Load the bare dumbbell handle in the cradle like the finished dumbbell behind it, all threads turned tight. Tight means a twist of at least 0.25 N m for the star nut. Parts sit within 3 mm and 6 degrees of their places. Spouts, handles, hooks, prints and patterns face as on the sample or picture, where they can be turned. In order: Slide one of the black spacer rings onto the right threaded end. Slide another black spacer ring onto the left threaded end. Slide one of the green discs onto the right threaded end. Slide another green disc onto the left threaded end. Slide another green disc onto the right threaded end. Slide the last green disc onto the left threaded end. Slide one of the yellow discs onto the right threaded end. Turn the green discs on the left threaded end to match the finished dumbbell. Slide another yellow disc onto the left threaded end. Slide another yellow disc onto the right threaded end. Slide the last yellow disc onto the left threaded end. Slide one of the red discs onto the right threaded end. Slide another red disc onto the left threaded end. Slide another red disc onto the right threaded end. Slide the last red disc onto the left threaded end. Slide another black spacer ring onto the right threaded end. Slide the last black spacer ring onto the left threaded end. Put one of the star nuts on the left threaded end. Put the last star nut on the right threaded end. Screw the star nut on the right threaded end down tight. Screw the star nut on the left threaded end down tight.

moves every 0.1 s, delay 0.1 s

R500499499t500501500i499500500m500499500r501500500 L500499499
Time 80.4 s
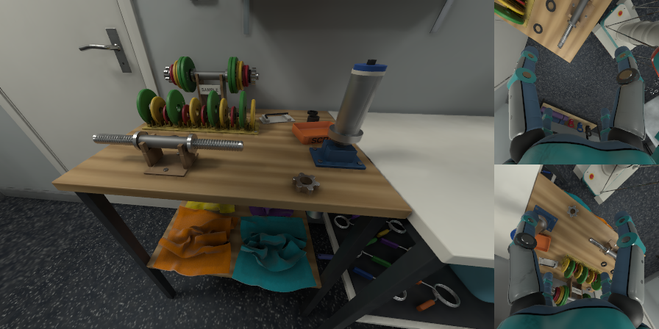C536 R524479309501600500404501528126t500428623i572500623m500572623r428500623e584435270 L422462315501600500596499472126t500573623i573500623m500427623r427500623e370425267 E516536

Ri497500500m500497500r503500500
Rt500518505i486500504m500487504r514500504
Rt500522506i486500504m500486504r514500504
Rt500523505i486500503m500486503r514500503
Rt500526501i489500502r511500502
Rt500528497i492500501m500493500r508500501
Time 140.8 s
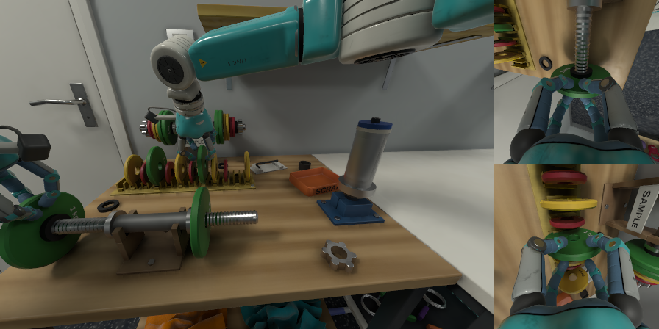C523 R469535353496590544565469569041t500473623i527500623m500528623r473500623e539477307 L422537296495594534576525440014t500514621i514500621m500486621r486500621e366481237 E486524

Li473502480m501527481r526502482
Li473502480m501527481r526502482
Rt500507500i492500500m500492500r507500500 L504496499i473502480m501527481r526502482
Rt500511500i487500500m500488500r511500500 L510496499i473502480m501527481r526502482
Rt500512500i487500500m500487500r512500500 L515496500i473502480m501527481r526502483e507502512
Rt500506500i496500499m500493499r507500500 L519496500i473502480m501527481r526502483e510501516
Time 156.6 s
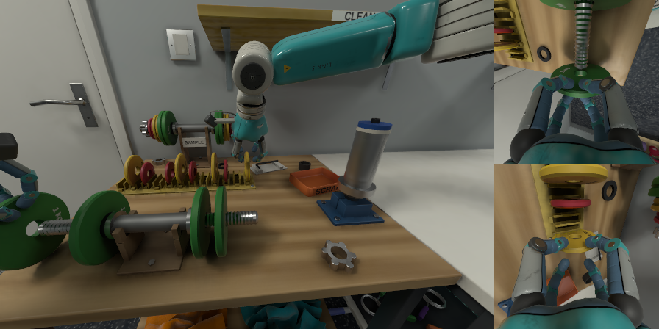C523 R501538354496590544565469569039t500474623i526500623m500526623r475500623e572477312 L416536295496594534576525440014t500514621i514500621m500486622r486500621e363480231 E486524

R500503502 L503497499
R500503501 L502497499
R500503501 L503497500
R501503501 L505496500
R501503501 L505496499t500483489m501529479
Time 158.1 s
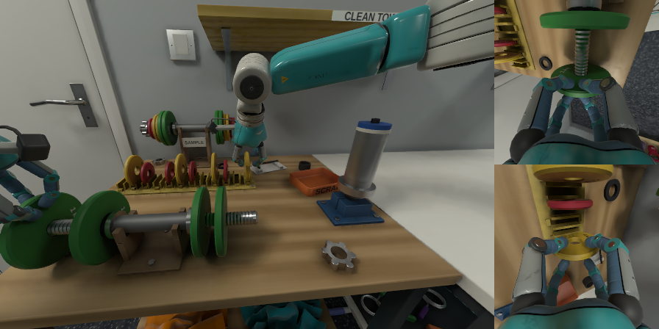C523 R501541356496590544565469569039t500474623i526500623m500526623r475500623e571479312 L422537296496594534576525440014t500514621i514500621m500486622r486500621e365482236 E486524

Lm501529478
Lm501529478
Rt500505500i494500500m500494500r505500500 L502497499m501529478
Rt500511500i488500500m500488500r511500500 L506496500m501529478
Rt500511501i488500500m500487500 L510496500m501529478
Rt500511500i489500499m500489499r511500500 L514496500m501529478
Rt500504498i492500497m500492497r507500498 L516496500m501529478
Rt500511493i482500490m500482490r517500491 L516496500m501529478
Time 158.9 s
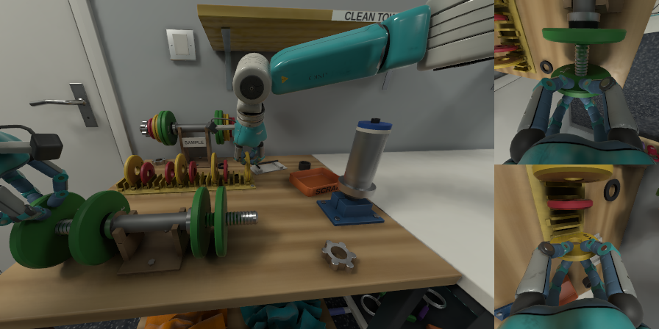C523 R501541356496590544565469569016t500486624i515500624m500515624r485500623e571478312 L427537296496594534576525440014t500514621i514500621m500486622r486500621e368483241 E486524

Rt500517488i474500482m500474482r525500483 L516496500m501529478
Rt500518488i473500481m500473481r526500482 L514496500m501529478
L510496500m501529478
Rt500517490 L506496499m501529478
Lm501529478
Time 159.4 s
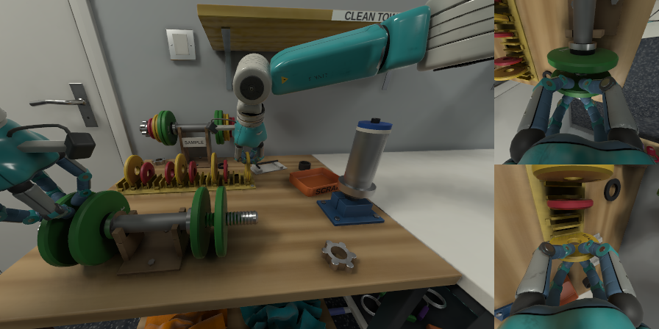C523 R501542356496590544565469569011t500488621i512500622m500512622r488500622e571479312 L434537297496594533576525440014t500514621i514500621m500486622r486500621e372485246 E486524

Rt500516490 Lm502529478
Lm502529478
Lm502529478
Lm502529478
Lm502529478
Lm502529478
Lm502529478
R501496499 Lm502529478
Lm502529478
R500496499500500500500 Lm502529478
R500497498 Lt500483490m502529478
L500499499t500485491i476500484m502527480r524500484
R501493498 Lt500493496i488500494m501513493r511500494
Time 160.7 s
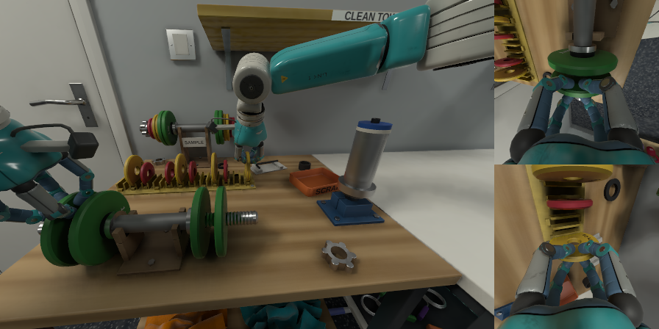C523 R501542356496590544565469569011t500488621i512500622m500512622r488500622e571478312 L434537297496594534576525440014t500514621i514500621m500486622r486500621e372485246 E486524

R501488499 L501498499t500501500i501500500m500499500r499500500
R500481496 L502498499t500502500i502500500m500498500r498500500
R501474490t500517489i471500479m501472479r527500480 L502498499t500503500i503500500m500497500r497500500
R503475476t500518489i471500478m501471478r527500479 Lt500503500i504500500m500497500r497500500
R504481460 L500499498t500511501i511500501m500489500r489500501
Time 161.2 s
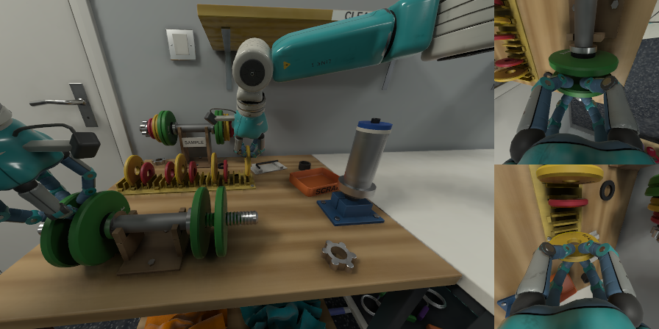C523 R501533353496590544565469569011t500488621i512500622m500512622r488500622e573473312 L434536297496594534576525440021t500517621i517500622m500483622r483500622e372485246 E486524

R507487451499500500500 L500494496t500515501i516500501m500484500r483500501
R510493448497500500500 L499488494t500515501i513500501m500487500r486500501
R513498446496500500500 L496486493500502496500t500512501m500492501
R515502445496500499500 L492488493501505489500t500508500r497500500
R514504448496500499500 L487495493501507481500t500503500
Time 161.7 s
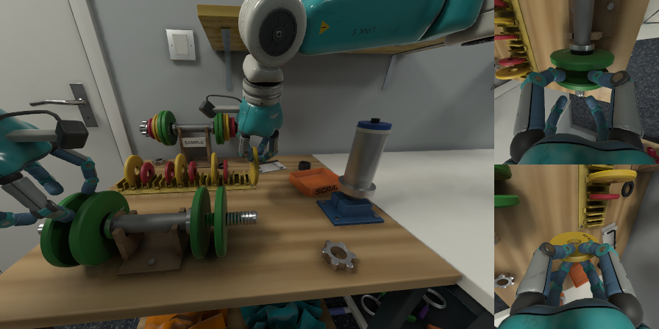C523 R506530326496592540565472571011t500488622i512500622m500512622r488500622e580472312 L433532295501594534576522438052t500534623i531500623m500468623r468500623e368482240 E486524

R513506453496500499500 L482503494501509474500t500498500i501500500
R509510460496500500500 L479507497502510471500
R504513467 L479508498503510471500
R501512477 L484515503504507478500
R499509485499500499500 L491525509503504488500
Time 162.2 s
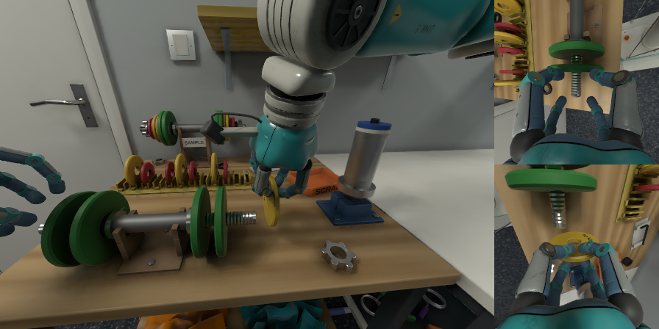C523 R511536304496594534565476572011t500488622i512500622m500512622r488500622e579477312 L424535293549580533567489427053t500533623i533500623m500467623r467500623e358484215 E486524

R499504492 L498532512501502495500
L501534513
L508524509
L516509504
L519501501
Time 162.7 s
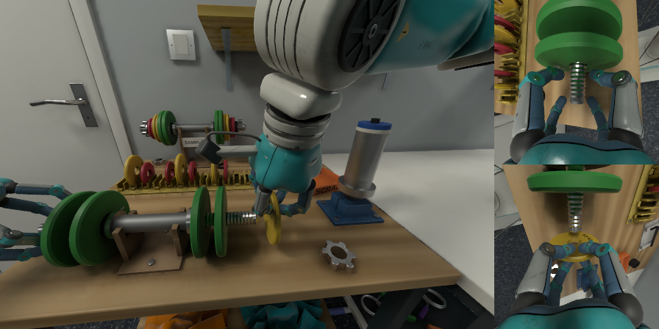C523 R511539301497594534565476572011t500488622i512500622m500512622r488500622e578478312 L425551299556576533564485425052t500533623i533500623m500467623r467500623e361495220 E486524

L518499500
L513498500t500501501
Lt500502501
hold
hold
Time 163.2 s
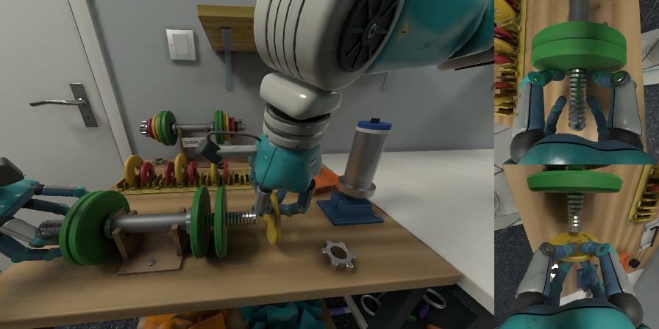C523 R511539301497594534565476572011t500488622i512500622m500512622r488500622e578478312 L430551299556576533564485425050t500531623i532500623m500467623r467500623e363497222 E486524

hold
Lt500503501
Li502500500
R500499500 Li501500500
Lt500504501
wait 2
L498496498t500504501
